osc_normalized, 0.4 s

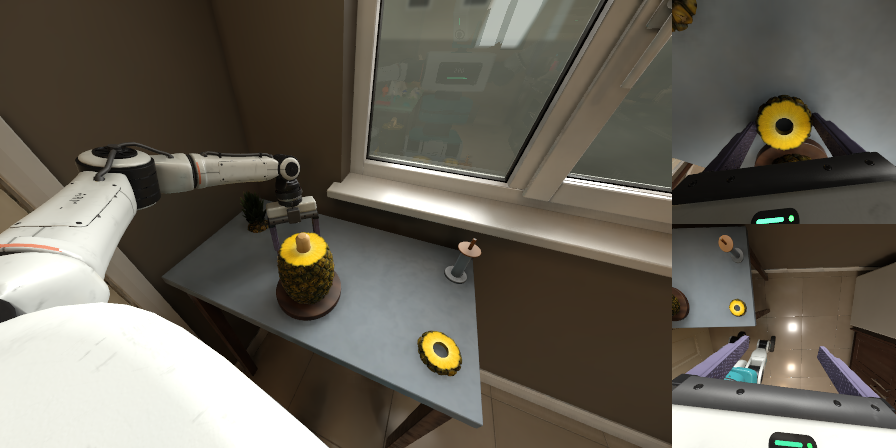R 402 -282 413, 0 0 -100, 0 -100 0, 128. L 473 388 20, -14 -17 -98, 77 -63 0, 103. Base. Head 33 40. Camera 142 46 523, 65 41 -64, 54 -84 0

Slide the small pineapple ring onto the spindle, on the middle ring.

[0.000, 0.000, 0.000, 0.000, 0.000, 0.000, -1.00, 0.000, 0.000, 0.000, 0.000, 0.000, 0.000, -0.53, 0.000, 0.000, 0.000, 0.000, 0.000]
